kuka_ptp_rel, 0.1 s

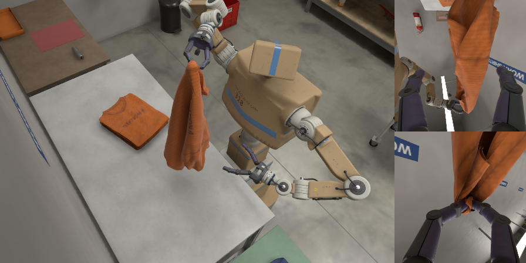R joints 155 32 -81 103 -61 -2 48, 395 -60 799, 82 56 -11, -57 79 -23, 1, tips 0 6 142, 0 24 145. L joints 24 84 -51 134 5 27 -26, 308 161 380, 28 -96 0, 96 28 0, 126, tips 0 75 146, 0 -74 147. Torso joints 587. Base. Camera 888 606 1558, -36 -45 -82, -80 60 3

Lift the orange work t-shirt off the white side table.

R: PTP_REL {A1 0.20, A2 -0.08, A3 -0.17, A4 0.38, A5 -0.50, A6 -0.63, A7 0.62}
R: GRIP(0.0)
L: PTP_REL {A1 0.15, A2 -0.73, A3 0.03, A4 0.14, A5 -0.41, A6 -0.93, A7 -0.17}
L: GRIP(125.0)
L: SET_thumb({thumb_x 0.0, thumb_y -6.5, thumb_z 0.0})
L: SET_index({index_x 0.0, index_y 6.6, index_z 0.0})
